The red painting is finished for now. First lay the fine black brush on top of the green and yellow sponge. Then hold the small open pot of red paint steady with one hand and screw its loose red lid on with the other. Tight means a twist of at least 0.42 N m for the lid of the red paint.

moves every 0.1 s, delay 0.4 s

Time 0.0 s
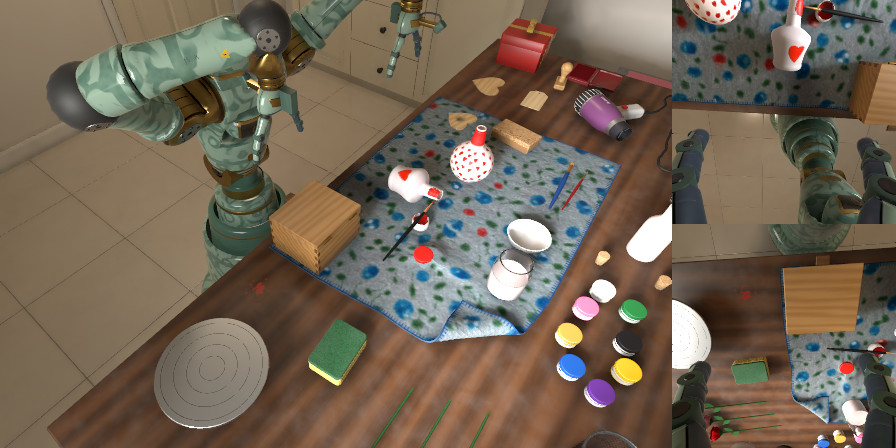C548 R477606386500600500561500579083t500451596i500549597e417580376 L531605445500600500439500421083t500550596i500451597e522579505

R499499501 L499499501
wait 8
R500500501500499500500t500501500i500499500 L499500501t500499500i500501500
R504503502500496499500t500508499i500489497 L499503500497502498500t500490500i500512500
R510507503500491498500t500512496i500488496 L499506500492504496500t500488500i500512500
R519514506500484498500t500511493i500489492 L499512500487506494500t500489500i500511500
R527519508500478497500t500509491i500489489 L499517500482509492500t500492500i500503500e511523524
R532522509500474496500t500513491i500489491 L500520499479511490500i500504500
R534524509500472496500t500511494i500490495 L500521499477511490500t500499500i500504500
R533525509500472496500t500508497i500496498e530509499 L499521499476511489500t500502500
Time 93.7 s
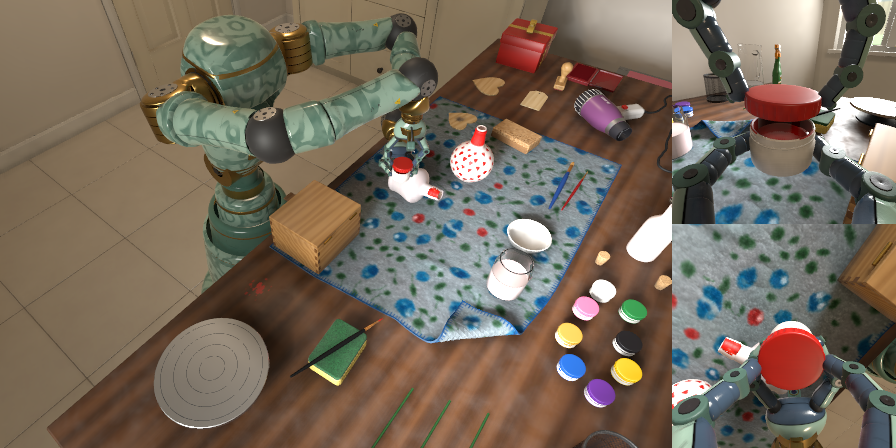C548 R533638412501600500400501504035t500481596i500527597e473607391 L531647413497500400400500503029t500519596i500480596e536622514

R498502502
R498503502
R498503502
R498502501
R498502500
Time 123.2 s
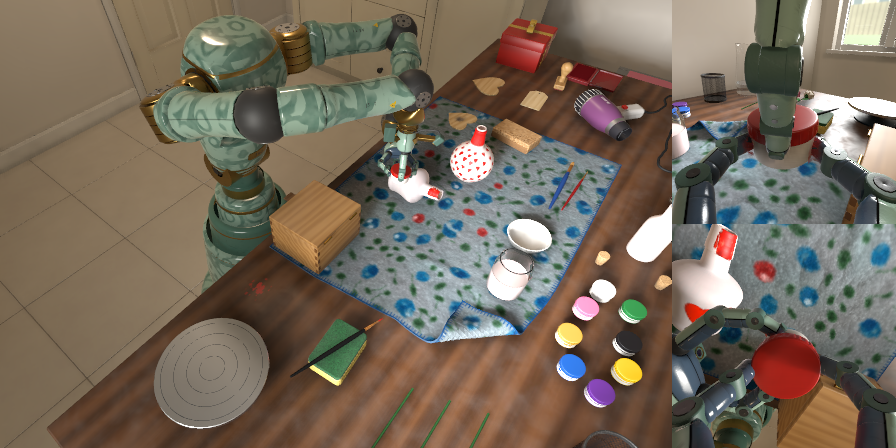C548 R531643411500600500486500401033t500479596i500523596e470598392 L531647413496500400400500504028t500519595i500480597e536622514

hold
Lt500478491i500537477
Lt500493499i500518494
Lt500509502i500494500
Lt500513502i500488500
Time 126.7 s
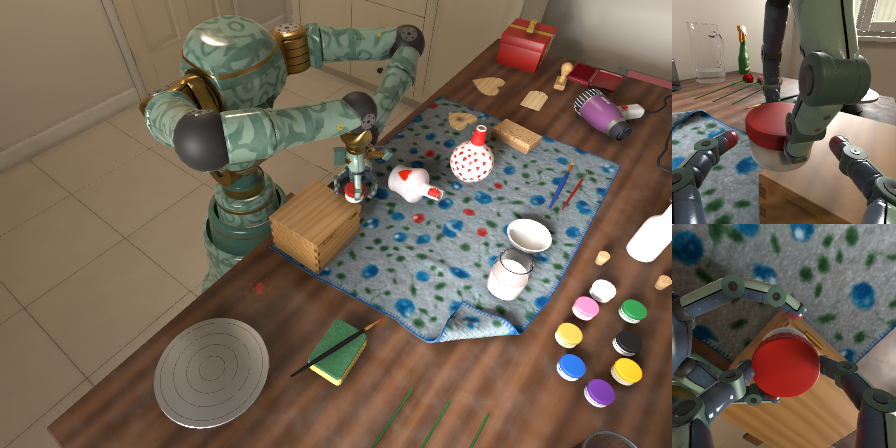C548 R506650404500600500518500402033t500479596i500522596e450598374 L506654405485507401401500515054t500533597i500468597e539622496

Le500499497
hold
R499499501
hold
hold
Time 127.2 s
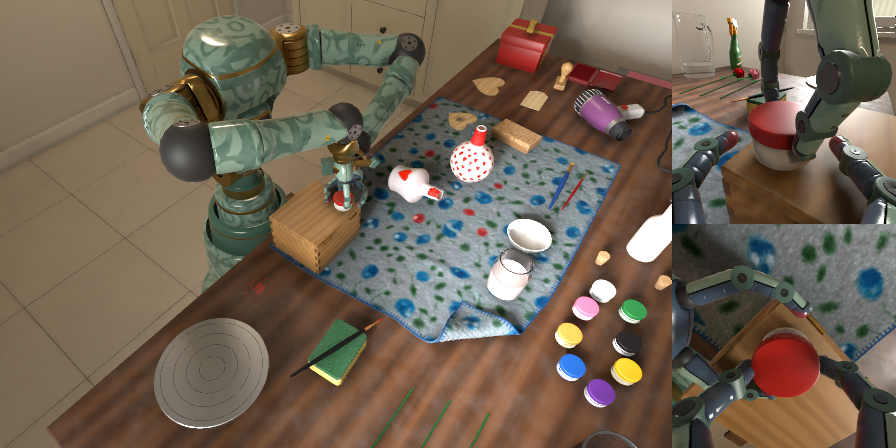C548 R503653403500600500521500402033t500479596i500522596e448599372 L503657404483507402401500517054t500533597i500468597e539623493

hold
hold
L499499501
R500499501
hold
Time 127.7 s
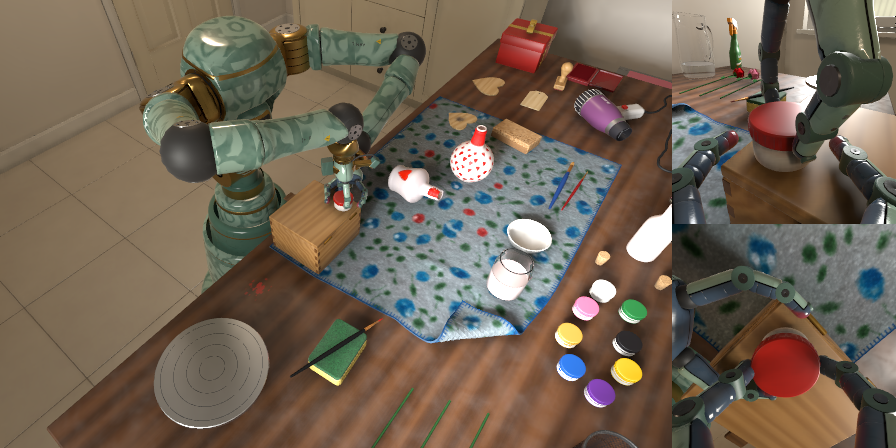C548 R503653403500600500521500402033t500479596i500522596e448599372 L503657404483507402401500517054t500533597i500468597e539623493

hold
hold
hold
L499500501
hold
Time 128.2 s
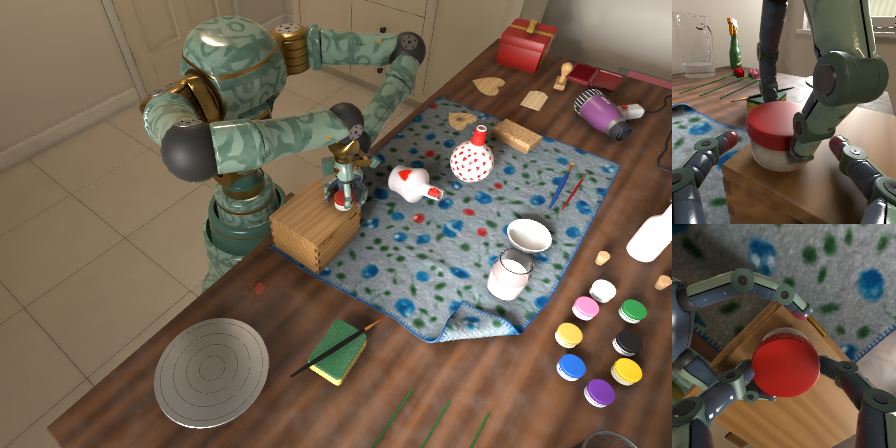C548 R503653403500600500521500402033t500479596i500522596e448599372 L503657404483507402401500517054t500533597i500468597e539623493

hold
hold
hold
hold
hold
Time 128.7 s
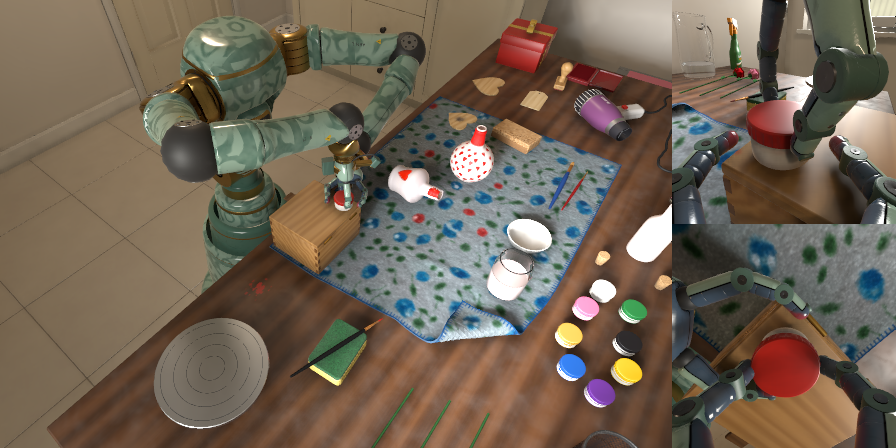C548 R503653403500600500521500402033t500479596i500522596e448599372 L503657404483507402401500517054t500533597i500468597e539623493

hold
hold
hold
hold
hold
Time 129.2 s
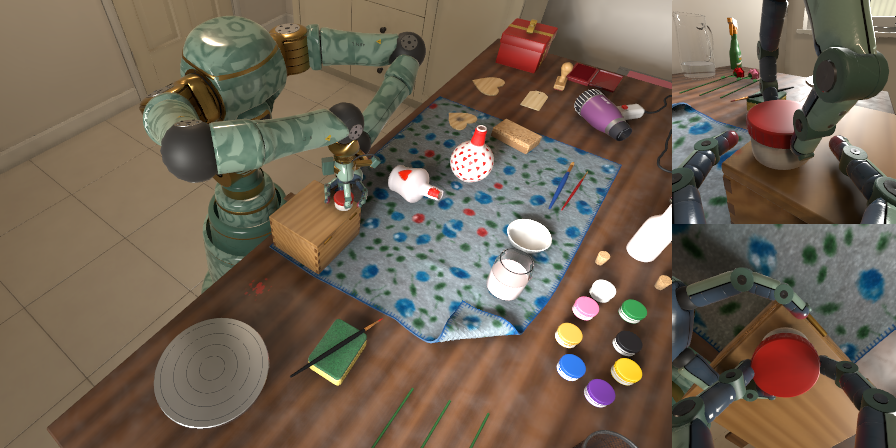C548 R503653403500600500521500402033t500479596i500522596e448599372 L503657404483507402401500517054t500533597i500468597e539623493

hold
hold
hold
hold
hold
